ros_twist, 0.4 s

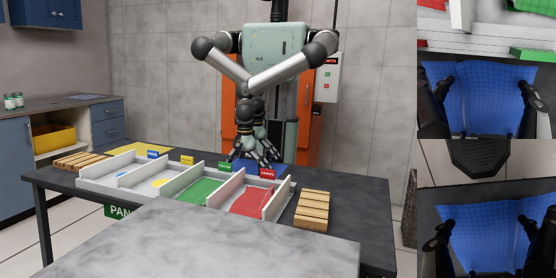R 351 4 21, 0 2 -100, 5 100 2, 118, tips 0 -70 145, 23 103 129, 0 66 146, -23 102 129. L 533 8 21, 0 2 -100, -5 -100 -2, 119, tips 0 70 145, 23 -102 129, 0 -67 147, -23 -102 129. Base. Camera 1717 366 460, -89 -39 -25, -40 92 1

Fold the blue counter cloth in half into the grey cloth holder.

right_twist: {linear: {x: 0.002, y: 0.028, z: 0.002}, angular: {x: -0.03, y: 0.00, z: 0.00}}
right_gripper: {position: 0.093}
right_thumb: {thumb_x: 0.000, thumb_y: 0.024, thumb_z: -0.001}
right_index: {index_x: 0.000, index_y: 0.000, index_z: 0.000}
right_middle: {middle_x: 0.000, middle_y: -0.024, middle_z: 0.000}
right_ring: {ring_x: 0.000, ring_y: 0.000, ring_z: 0.000}
left_twist: {linear: {x: 0.000, y: 0.027, z: 0.002}, angular: {x: -0.01, y: 0.02, z: 0.00}}
left_gripper: {position: 0.091}
left_thumb: {thumb_x: 0.000, thumb_y: -0.023, thumb_z: -0.001}
left_index: {index_x: 0.000, index_y: 0.000, index_z: 0.000}
left_middle: {middle_x: 0.000, middle_y: 0.034, middle_z: 0.001}
left_ring: {ring_x: 0.000, ring_y: 0.000, ring_z: 0.000}
cmd_vel: {linear: {x: 0.000, y: 0.000}, angular: {z: 0.000}}
